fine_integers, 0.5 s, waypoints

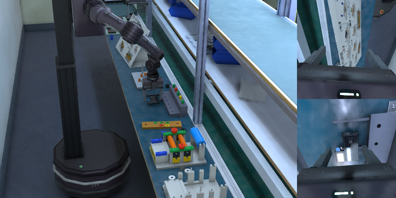R 361 -311 28, 0 0 -100, 100 0 0, 82. L 391 347 316, 0 0 -100, -100 8 0, 110. Base. Camera -97 -2500 1238, 17 86 -48, 98 -19 0
36052,-31118,2847,-22176,-22250,38,8204,39126,34721,31620,21247,-23136,-39,11000,0,0,0

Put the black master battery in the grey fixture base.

35973,-31124,2514,-22177,-22250,15,7904,39113,34692,31628,21245,-23134,-29,11000,-3,-3,-3
